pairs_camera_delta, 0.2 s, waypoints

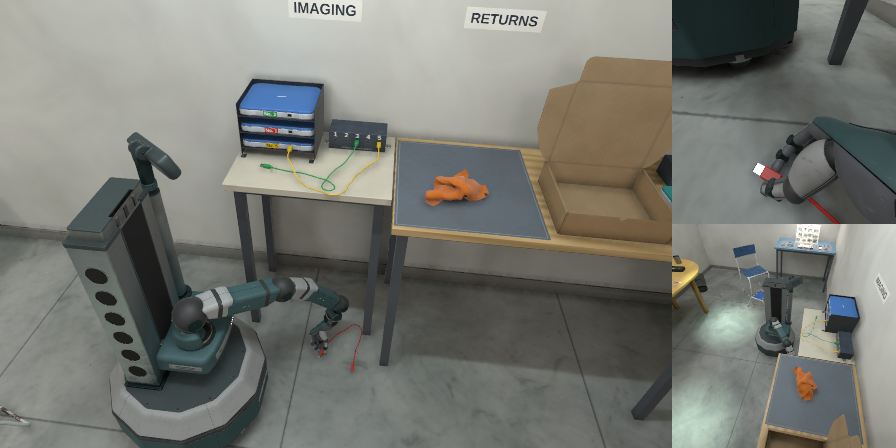R -72 553 2053, 7 100 4, -86 5 50, 7, tips 18 20 126, 21 43 118, 5 40 64. Base. Camera 1740, 2 -77 -64

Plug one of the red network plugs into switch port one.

position x=-1 y=+2 z=+0 rotation rx=+0.0 ry=-0.2 rz=+0.1 grip=-7 thumb thumb_x=+1 thumb_y=+23 thumb_z=-5 index index_x=-3 index_y=-13 index_z=-8 middle middle_x=+0 middle_y=+1 middle_z=+0 | base forward=+0 left=+0 turn_left=+0.0
